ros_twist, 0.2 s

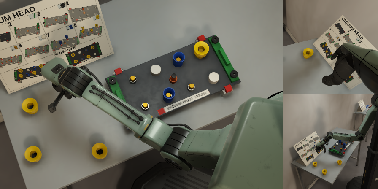R 170 603 980, 0 0 -100, 38 92 -1, 49, tips 19 9 149, 20 103 150, 8 52 89, -13 49 80. Base. Camera -149 164 2245, 30 13 -94, 41 -91 1

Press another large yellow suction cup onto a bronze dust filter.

twist: {linear: {x: -0.161, y: 0.175, z: -0.031}, angular: {x: 0.01, y: 0.00, z: 0.24}}
gripper: {position: 0.050}
thumb: {thumb_x: 0.000, thumb_y: 0.000, thumb_z: 0.000}
index: {index_x: 0.000, index_y: 0.000, index_z: 0.000}
middle: {middle_x: 0.000, middle_y: 0.000, middle_z: 0.000}
ring: {ring_x: 0.000, ring_y: 0.000, ring_z: 0.000}
cmd_vel: {linear: {x: 0.000, y: 0.000}, angular: {z: 0.00}}
